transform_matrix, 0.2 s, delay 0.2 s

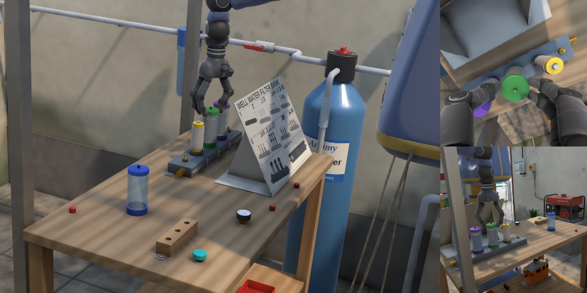R 797 -450 169, 0 -1 -100, 49 87 -1, 48, tips 0 -34 176, 15 36 178, -15 37 178. Base. Camera -21 1427 798, 36 -87 -35, -91 -41 8
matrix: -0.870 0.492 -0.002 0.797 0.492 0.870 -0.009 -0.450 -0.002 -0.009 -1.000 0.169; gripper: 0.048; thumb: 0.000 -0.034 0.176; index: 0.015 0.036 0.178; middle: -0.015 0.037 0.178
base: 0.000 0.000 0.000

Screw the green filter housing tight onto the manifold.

matrix: -0.561 0.828 -0.005 0.797 0.828 0.561 0.001 -0.447 0.004 -0.004 -1.000 0.168; gripper: 0.033; thumb: 0.000 -0.016 0.171; index: 0.015 0.025 0.176; middle: -0.015 0.024 0.175
